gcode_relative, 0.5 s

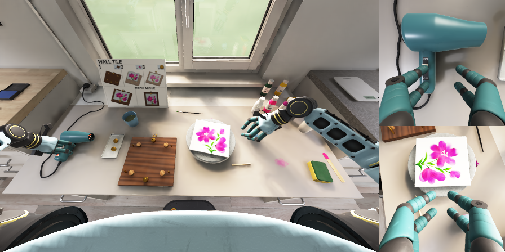R 435 -270 154, 11 46 -88, 97 -24 -1, 20, tips 19 -18 131, 19 18 131, -19 18 131, -19 -18 131. L 393 628 65, 21 1 -98, 0 -100 -1, 49, tips 19 33 131, 19 -33 131, -19 -33 131, -19 33 131. Base. Head 0 55. Camera 123 -1 653, 57 0 -82, 0 -100 0

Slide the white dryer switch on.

T1 G91 G1 X0.0 Y0.4 Z0.1 A0.0 B0.0 C0.0 S19.9
T2 G91 G1 X3.7 Y1.1 Z8.4 A0.0 B0.0 C0.0 S51.0
